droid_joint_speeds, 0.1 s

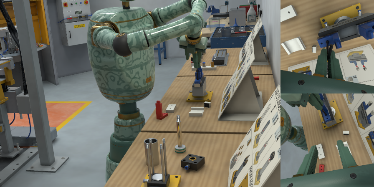R joints 91 44 -73 78 -97 117 85, 493 -193 258, -26 56 -79, 97 15 -21, 42. L joints 116 4 -111 89 134 -83 84, 443 -33 185, 4 -3 -100, 30 95 -1, 5. Torso joints 386. Base. Camera 1147 -1761 610, -49 82 -28, 87 49 -9

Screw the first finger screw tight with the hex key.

[0.00, 0.00, 0.00, 0.00, 0.00, 0.00, 0.00, 0.62, -0.30, 0.10, 0.37, 0.02, -0.19, -0.40, -1.58, 1.00, 0.000, 0.000, 0.000, 0.00]
